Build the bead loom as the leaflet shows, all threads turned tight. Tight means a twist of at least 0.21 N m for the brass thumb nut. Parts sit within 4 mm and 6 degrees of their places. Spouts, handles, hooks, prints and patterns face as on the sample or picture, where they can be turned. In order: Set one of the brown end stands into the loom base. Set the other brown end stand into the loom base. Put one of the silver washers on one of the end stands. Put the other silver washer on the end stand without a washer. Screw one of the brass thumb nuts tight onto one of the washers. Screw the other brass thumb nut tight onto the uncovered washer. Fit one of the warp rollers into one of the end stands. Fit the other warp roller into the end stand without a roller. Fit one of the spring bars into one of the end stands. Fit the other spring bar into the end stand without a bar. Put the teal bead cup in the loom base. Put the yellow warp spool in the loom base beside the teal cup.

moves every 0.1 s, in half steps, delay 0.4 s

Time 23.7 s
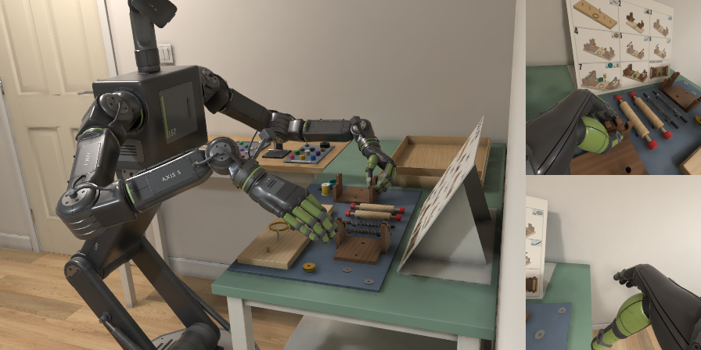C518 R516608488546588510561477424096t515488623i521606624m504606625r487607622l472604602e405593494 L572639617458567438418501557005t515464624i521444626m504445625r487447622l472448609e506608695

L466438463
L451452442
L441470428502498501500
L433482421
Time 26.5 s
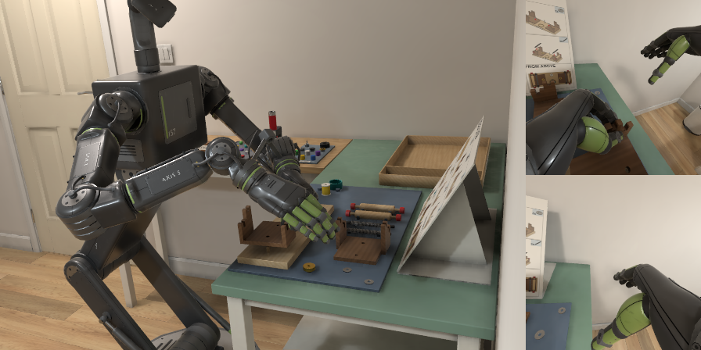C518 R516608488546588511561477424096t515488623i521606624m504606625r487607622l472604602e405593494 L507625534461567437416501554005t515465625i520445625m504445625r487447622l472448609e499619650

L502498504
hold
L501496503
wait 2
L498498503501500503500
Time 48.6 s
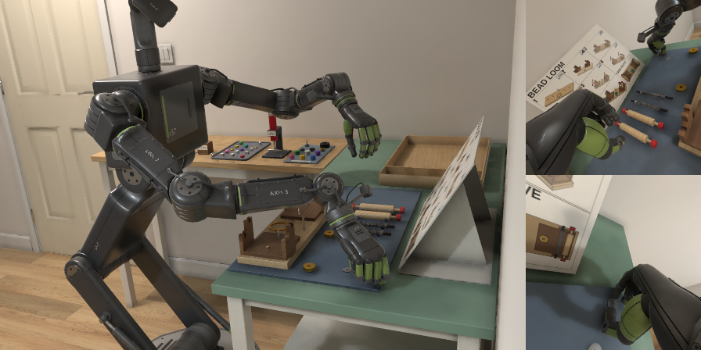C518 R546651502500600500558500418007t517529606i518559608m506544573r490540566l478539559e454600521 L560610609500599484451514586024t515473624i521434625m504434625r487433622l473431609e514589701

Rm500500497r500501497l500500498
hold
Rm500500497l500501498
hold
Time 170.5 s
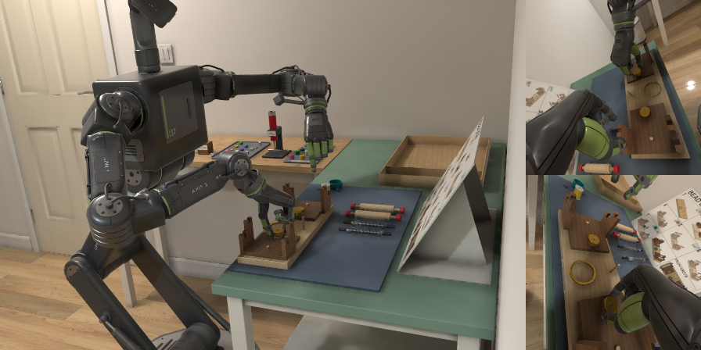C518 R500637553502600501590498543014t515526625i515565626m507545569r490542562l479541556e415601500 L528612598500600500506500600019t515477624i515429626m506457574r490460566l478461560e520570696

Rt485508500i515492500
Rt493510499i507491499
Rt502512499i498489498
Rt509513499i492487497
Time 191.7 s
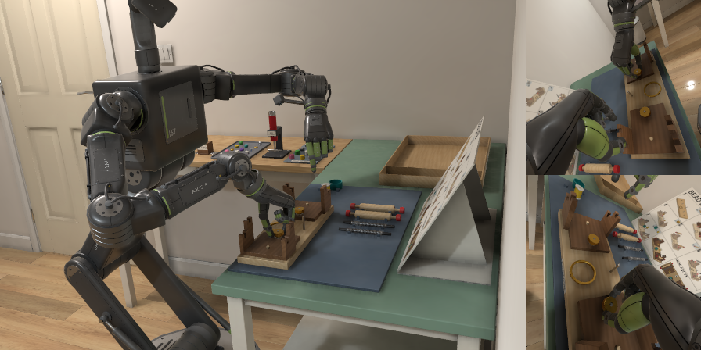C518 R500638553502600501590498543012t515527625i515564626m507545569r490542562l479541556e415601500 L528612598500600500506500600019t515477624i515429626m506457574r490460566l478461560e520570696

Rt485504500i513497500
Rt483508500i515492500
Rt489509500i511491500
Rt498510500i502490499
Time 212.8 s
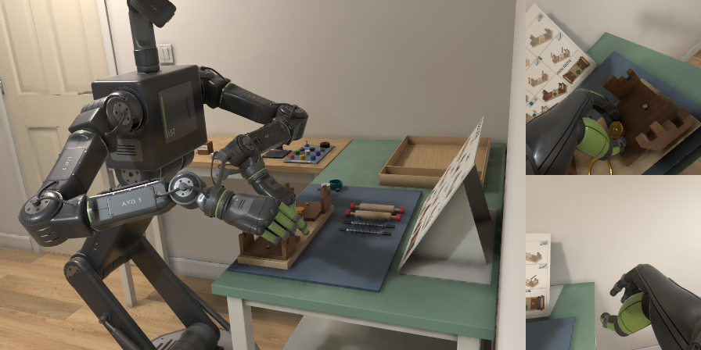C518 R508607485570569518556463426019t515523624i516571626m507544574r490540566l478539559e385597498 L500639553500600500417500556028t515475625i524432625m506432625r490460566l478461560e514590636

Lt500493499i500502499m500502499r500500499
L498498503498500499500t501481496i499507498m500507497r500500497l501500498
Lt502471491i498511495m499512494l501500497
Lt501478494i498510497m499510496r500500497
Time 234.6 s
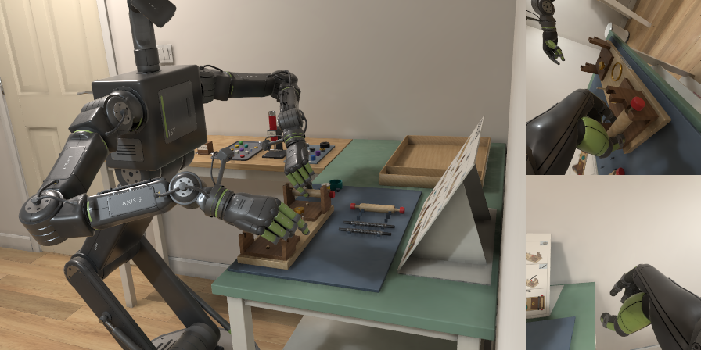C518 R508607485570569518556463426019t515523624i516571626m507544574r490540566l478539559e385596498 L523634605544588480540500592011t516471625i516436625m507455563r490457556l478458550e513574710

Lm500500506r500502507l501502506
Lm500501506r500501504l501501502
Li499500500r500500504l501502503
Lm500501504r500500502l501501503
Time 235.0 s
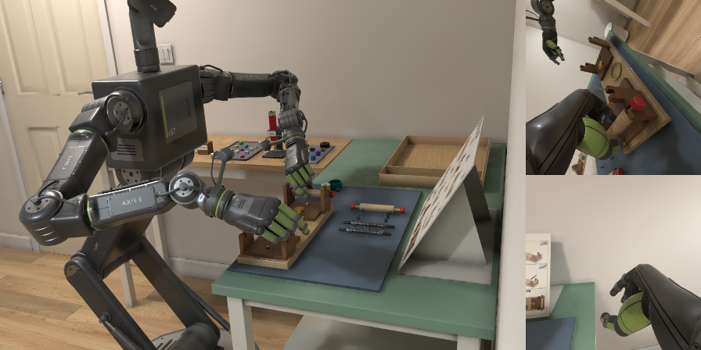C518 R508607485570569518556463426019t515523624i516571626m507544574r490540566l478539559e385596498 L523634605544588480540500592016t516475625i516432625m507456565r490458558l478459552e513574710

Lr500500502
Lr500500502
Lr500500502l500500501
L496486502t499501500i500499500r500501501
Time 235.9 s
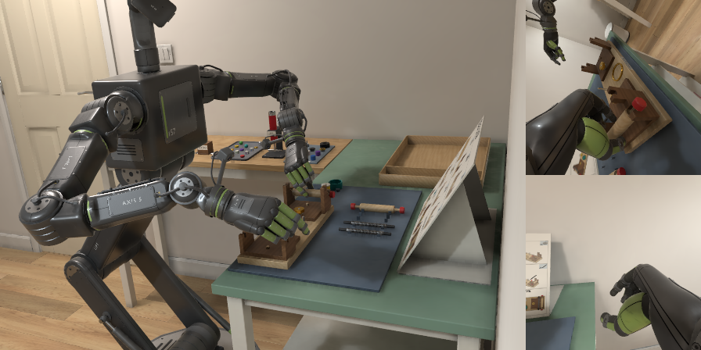C518 R508607485570569518556463426019t515523624i516571626m507544574r490540566l478539559e385596498 L523632605544588480540500592016t515475625i515431626m507457574r490459566l479462559e513574710

L592504484
L602528483
L601538485
L598540485
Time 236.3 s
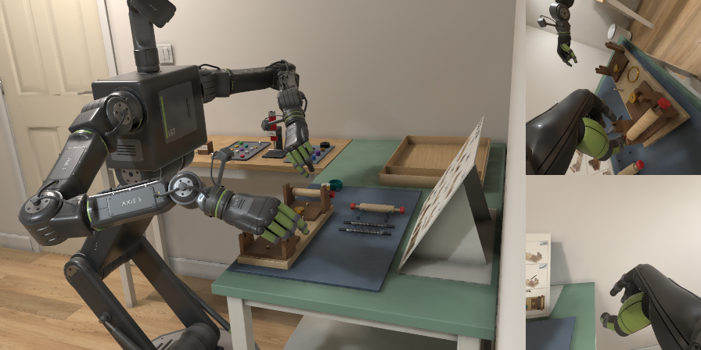C518 R508607485570569518556463426019t515523624i516571626m507544574r490540566l478539559e385597498 L526618605544587480540500592017t515476624i515430626m507457574r490460566l479461560e513566711

L594540485500500500500
L591544486
L575544490e515526453
L549542493
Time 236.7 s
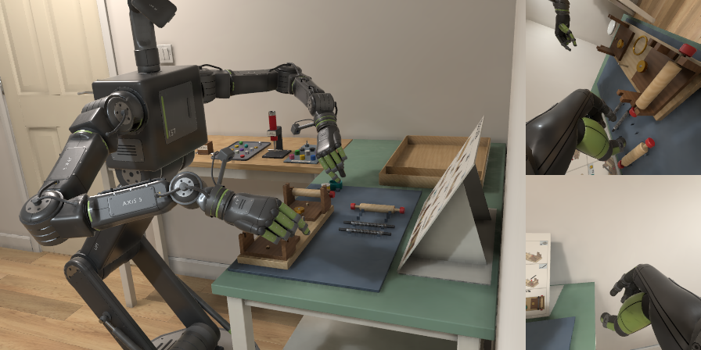C518 R508607485570569518556463426019t515523624i516571626m507544574r490540566l478539559e385597498 L548624602543588481541500591018t515476624i515430626m507457574r490460566l479461560e517568704

L524530496
L507512500
hold
L498498503
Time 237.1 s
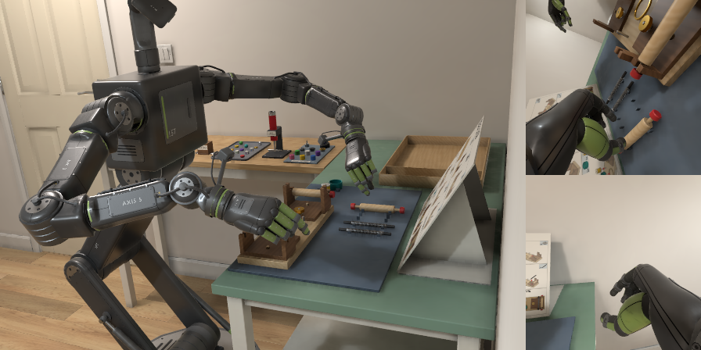C518 R508607485570569518556463426019t515523624i516571626m507544574r490540566l478539559e385597498 L566634599543588481541500591018t515476624i515430626m507457574r490460566l479461560e521574693

hold
L502510501
L504526500
L506538499
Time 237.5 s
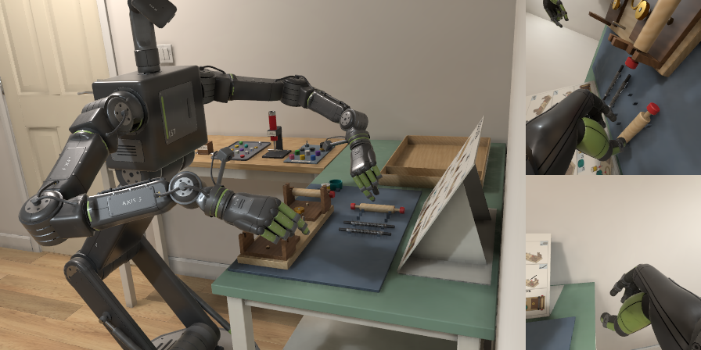C518 R508607485570569518556463426019t515523624i516571626m507544574r490540566l478539559e385597498 L568637598543588481541500591018t515476624i515430626m507457574r490460566l479461560e521577691

L506542499
L503532499
L502514501
L499500502498500499500
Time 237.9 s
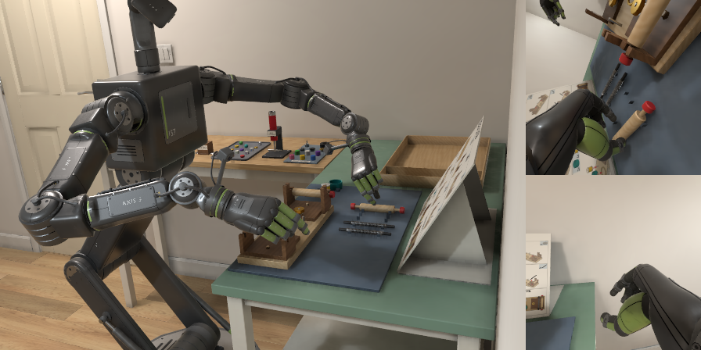C518 R508607485570569518556463426019t515523624i516571626m507544574r490540566l478539559e385597498 L569641598543588481541500591018t515476624i515430626m507457574r490460566l479461560e521578690

L499498502
hold
L499498502
Lt500494500i500506500
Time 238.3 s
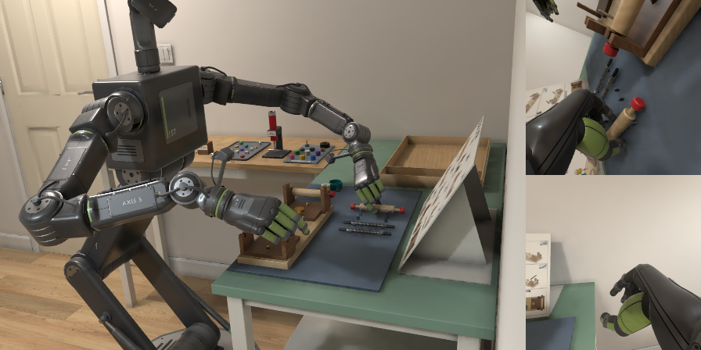C518 R508607485570569518556463426019t515523624i516571626m507544574r490540566l478539559e385597498 L570647598543588481541500591018t515476624i515430626m507457574r490460566l479461560e521583688

hold
Li500506500
Lt500495500i501506500
Li501506500
Lt500498499i500504499
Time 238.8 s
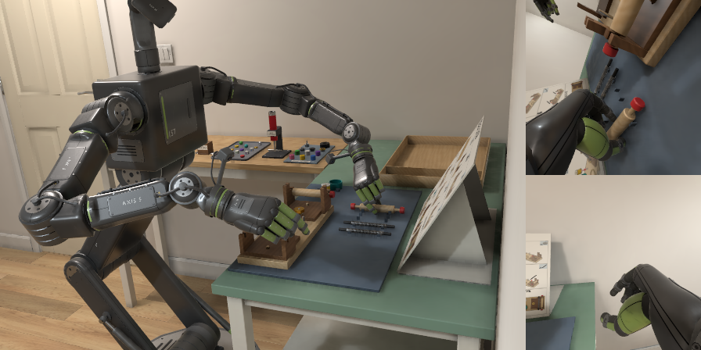C518 R508607485570569518556463426019t515523624i516571626m507544574r490540566l478539559e385597498 L570647598543588480541500591014t515474625i515433626m507457574r490460566l479461560e521583688

Lt501494498i501507497m500500499r500500498l500500498
Lt501489496i501511496m500500497r500500497
Lt501488496l501500497
Lt501488497i502511497m500500497r500500497
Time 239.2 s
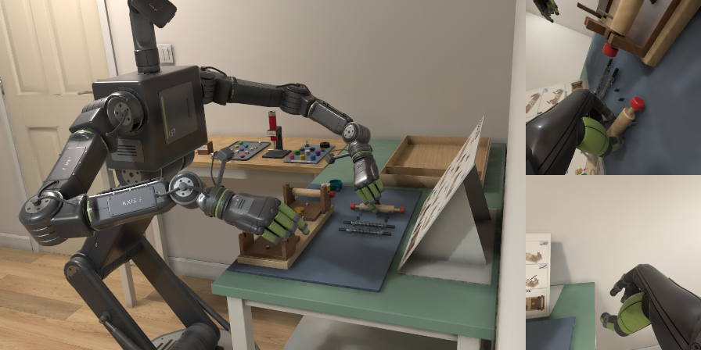C518 R508607485570569518556463426019t515523624i516571626m507544574r490540566l478539559e385597498 L570647598543588480541500591009t515471625i515437626m507457574r490460566l479461560e521583688

Lm500500497r500500497l501499497
Lm500500497
Lm500500497r500500497l500500498
Lm500500497r500500497l500500498
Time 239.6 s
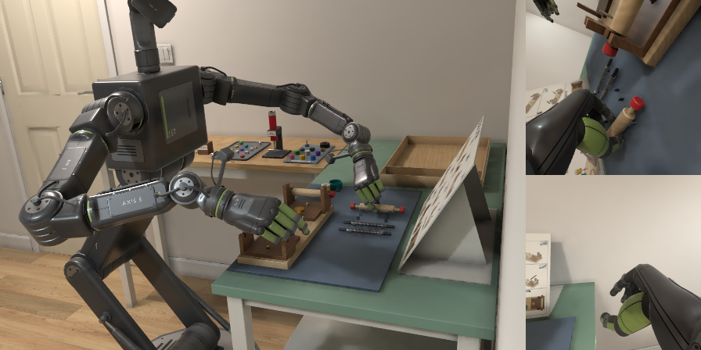C518 R508607485570569518556463426019t515523624i516571626m507544574r490540566l478539559e385597498 L570647598543588481541500591007t515470624i515438625m507457571r490460563l479461557e521583688

L499488502
L499470502m500500497r500499498l500499498
L499444502e505468508
L499418502e504458512
L496404500499500502500m500499498r499499499l500499498e504456512
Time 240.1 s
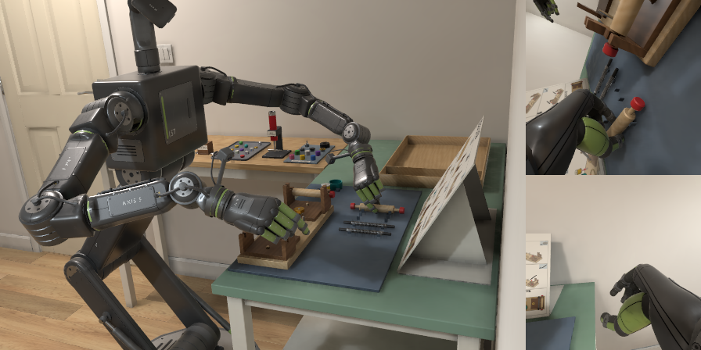C518 R508607485570569518556463426019t515523624i516571626m507544574r490540566l478539559e385597498 L570647598543588481541500591007t515470624i516438625m507457567r490460560l479460554e521583688

L492400498498500503500e504454512
L474412484496500502500e504462505
L446440462496502502500m500499499r500499499e503468499
L428466446494500501500
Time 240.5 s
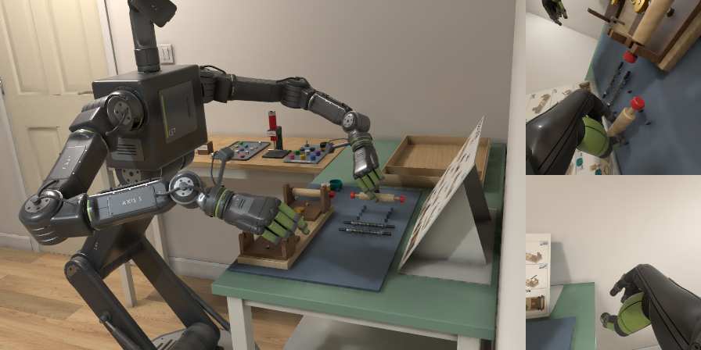C518 R508607485570569518556463426019t515523624i516571626m507544574r490540566l478539559e385596498 L570633597543588480541500591007t515470624i516438625m507456564r490459558l479459552e522575691

L419490441496500502500
L418496438496500502500
L417502440496500502500
L417500440494500501500
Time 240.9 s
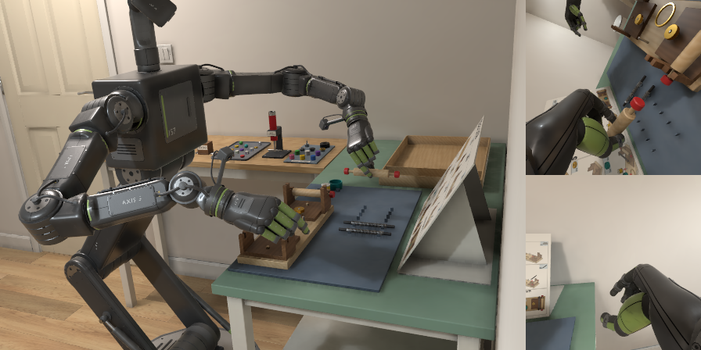C518 R508607485570569518556462426019t515523624i516571626m507544574r490540566l478539559e385596498 L564618593542588478541503591008t515470624i516438625m507455563r490458557l478458551e522568691

L417500440494500501500
L417500440494500501500e509500444
L417502440496500502500
L417500440496500502500
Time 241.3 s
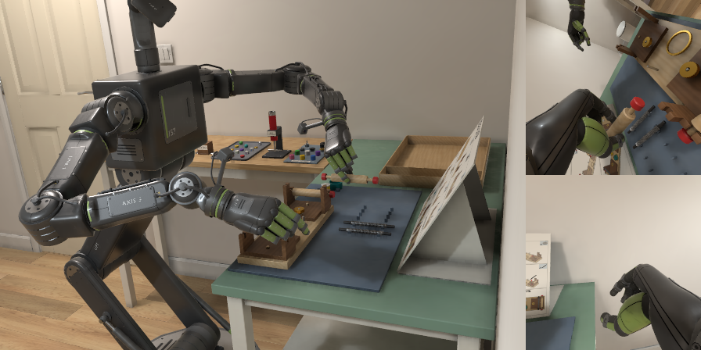C518 R508607485570569518556463426019t515523624i516571626m507544574r490540566l478539559e385596498 L546617579541588476541506591008t515470624i516438625m507455562r490458556l478458551e524566685

L417500440493500503500
L419500441
L417500440494500501500
L417500440494500501500
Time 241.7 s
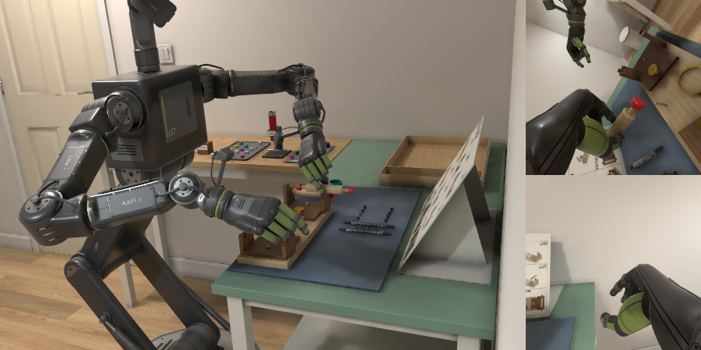C518 R508607485570569518556463426019t515523624i516571626m507544574r490540566l478539559e385596498 L528618565540587473541509591008t515470624i516438625m507455562r490458556l478458551e526566674

L419502441494500501500
L424512444496500502500
L430528450496500502500e474536432
L449540464
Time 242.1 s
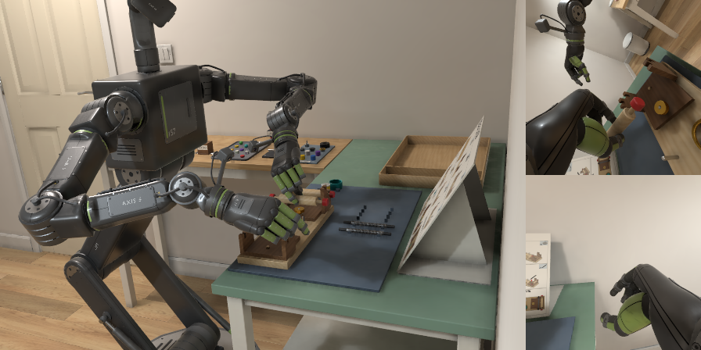C518 R508607485570569518556463426019t515523624i516571626m507544574r490540566l478539559e385596498 L511618551539587470541513590008t515470624i516438625m507455562r490458556l478458551e525573659

L474542484497500501500
L492532498
L498514503
hold
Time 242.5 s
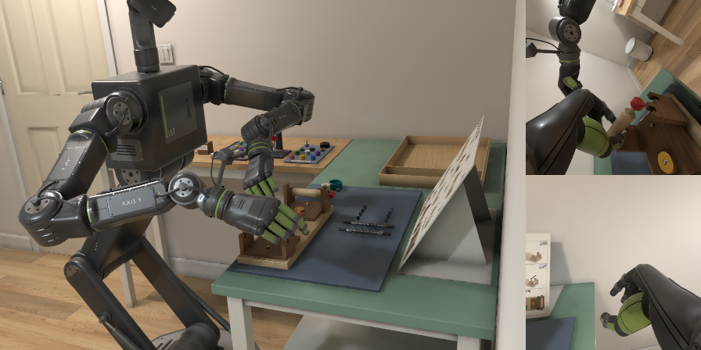C518 R508607485570569518556463426019t515523624i516571626m507544574r490540566l478539559e385597498 L494622538537587467541516590008t515470624i516438625m507455562r490458556l478458551e521580644

Lt502489497r500499499
hold
L499500502
L500504500
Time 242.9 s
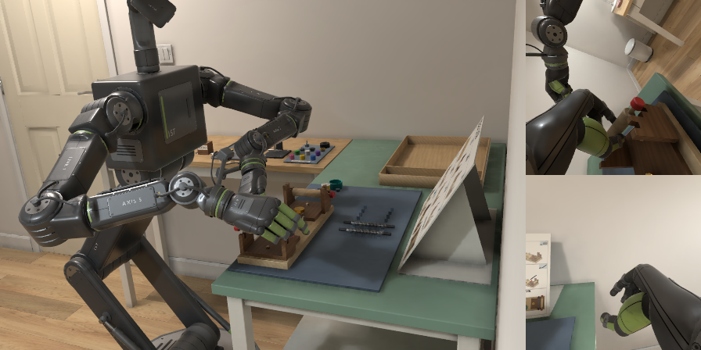C518 R508607485570569518556463426019t515523624i516571626m507544574r490540566l478539559e385597498 L491629536537587467540517590008t515470624i516438625m507455562r490458556l478458551e518586641

L498508499
L500508500
L499508502
L498506503
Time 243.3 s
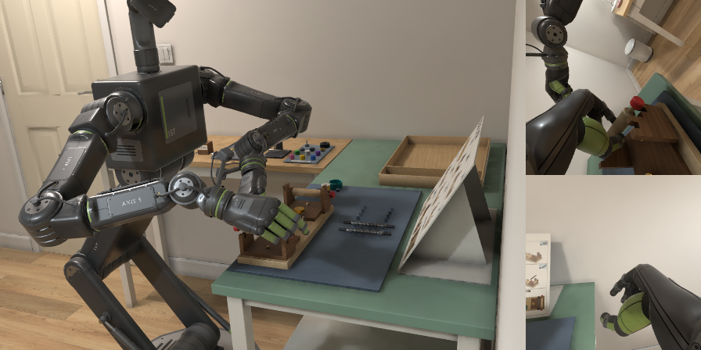C518 R508607485570569518556463426019t515523624i516571626m507544574r490540566l478539559e385597498 L491629536537587467541517590008t516470624i516438625m507455562r490457556l478458551e518586641

L498506503
L499508502
L501510503
L499508502
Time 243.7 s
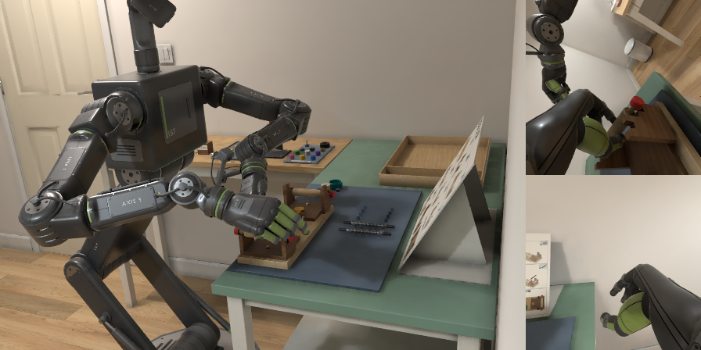C518 R508607485570569518556463426019t515523624i516571626m507544574r490540566l478539559e385597498 L491631535537587467540517590008t516470624i516438625m507455562r490457556l478458551e517588641

L501506503
hold
hold
hold
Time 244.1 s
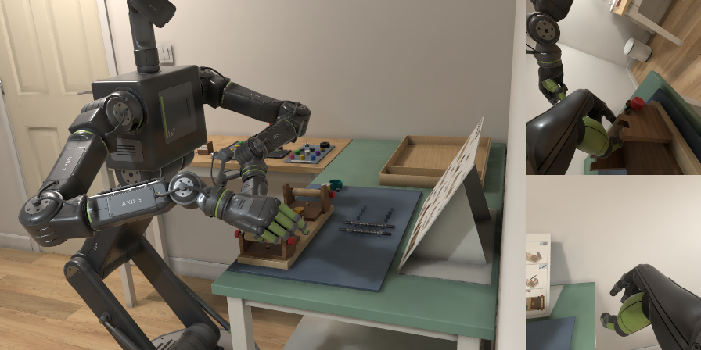C518 R508607485570569518556463426019t515523624i516571626m507544574r490540566l478539559e385597498 L491634535537587467541517590008t516470624i516438625m507455562r490457556l478458551e517589641

Lt501494499i501506499
Lt501500500i500501500
Lt500502500i500498500
Lt500504500i500496500
Lt500505500i500496500
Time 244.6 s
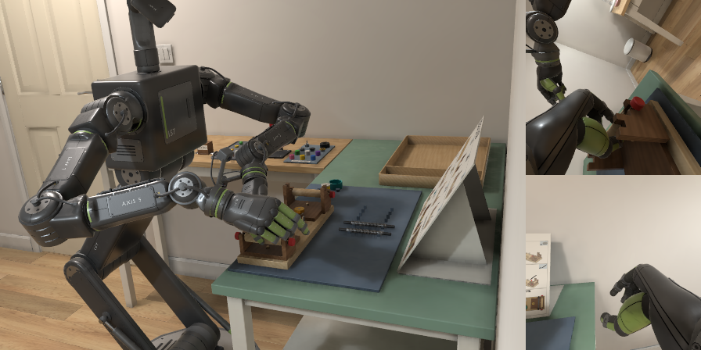C518 R508607485570569518556463426019t515523624i516571626m507544574r490540566l478539559e385597498 L491634535537587466541518590008t516470624i516438625m507455562r490457556l478458551e517590641

Lt500503500i500496500m500500501r500500501
Lm500501505r500501502l500501501
Lm500501506r500502506l500502505
Li499499500m499500506r500501504l500502504
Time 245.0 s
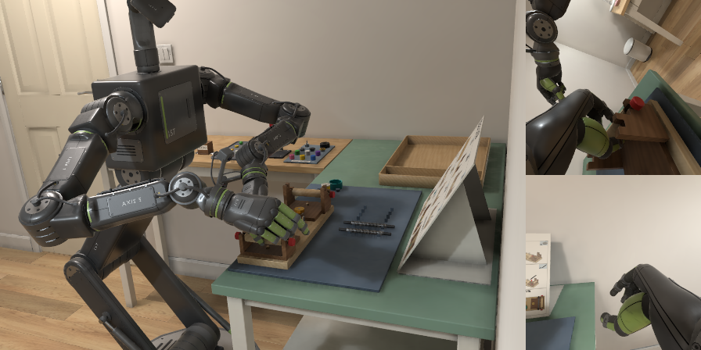C518 R508607485570569518556463426019t515523624i516571626m507544574r490540566l478539559e385597498 L491635535537587467541517590012t516472624i516436626m507455562r490457556l478458551e517590641

Lt499500500m499500506r500503505l501501506
Lm500500502r500502504
Lm500500502l501500504
Lm500500502r500500502l500500502
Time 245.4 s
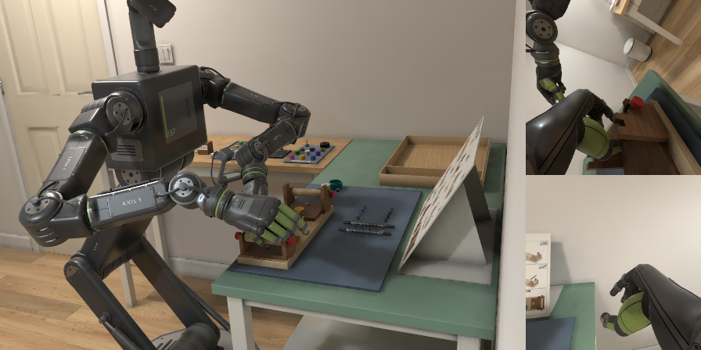C518 R508607485570569518556463426019t515523624i516571626m507544574r490540566l478539559e385597498 L491635535537587467541517590016t516475624i516432626m507456566r490458558l478459552e517590641

Lr500499502
Lm500500502
Rt500499500i499502500 Lm500500502
Rt500492501i499510501
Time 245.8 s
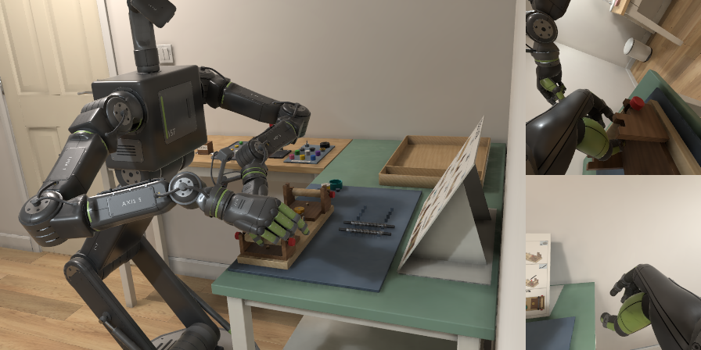C518 R508607485570569518556463426019t515523624i516571626m507544574r490540566l478539559e385597498 L491635535537587467541517590016t515475624i515431626m506456572r490461564l479461559e517590641

Rt500480502i499521501
Rt501474500i500530498
Rt501473498i501522498
Rt500483497i501512498
Rt500490498i501506499
Ri500503499
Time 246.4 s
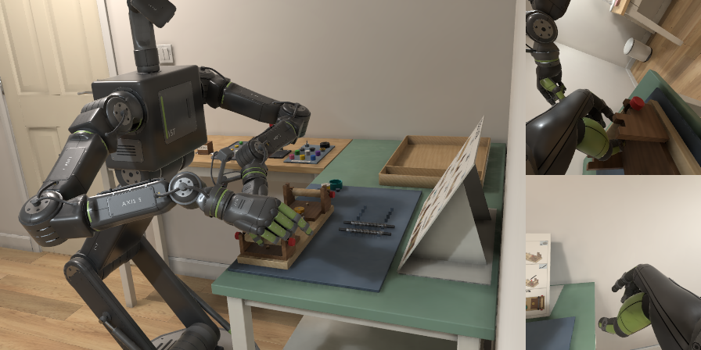C518 R508607485570569518556463426039t515511626i514586627m507544574r490540566l478539559e385597498 L491635535537587467541517590016t515475624i515431626m506456574r490460566l478461559e517590641

hold
hold
R508502517493492500500t500511501i500488501 L498482511
R518506532486484501500t500516501i500489502 L502466523499498502500
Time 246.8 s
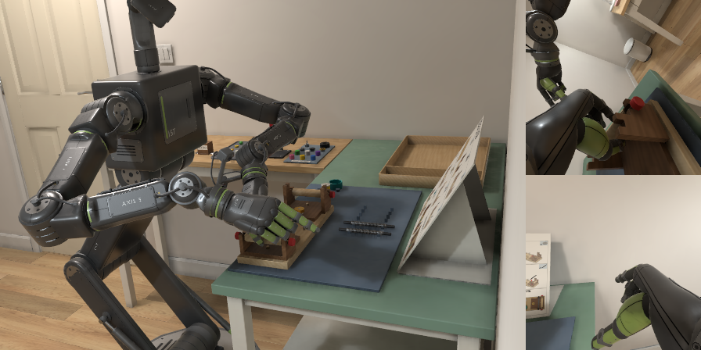C518 R508607485570569518556463426070t515488623i515604624m507544574r490540566l478539559e385597498 L491635535537587467541517590016t515475624i515431626m506456574r490460566l478461559e517590641

R525510544480480502500t500514499i500487500 L517460545500492512500
R529512548476476504500t500510494i500488490 L531464568502486520500
R531514552474472505500t500511487i500489488 L544470586501482524500e525482588
R531516552475472503500t501511484i501489484 L548474593500480526500e521478600
R529516553475472503500t501510488i501490490 L549478596501480529500
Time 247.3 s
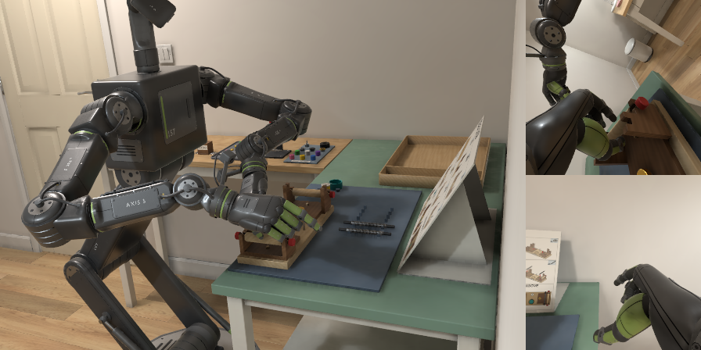C518 R510609489568571519562458433054t516500624i515595626m507544574r490540566l478539559e386597498 L491630538536587467539518590016t515475624i515431626m506456574r490460566l478461559e518588643

R529514553475472503500t501512493i501490494 L549480596501480529500
R530514551475474503500i501491499 L548482598502480527500
R530514551475474503500t501510499i501495500 L549482596502480527500
R529516553475472503500i501495500 L549480596501480529500
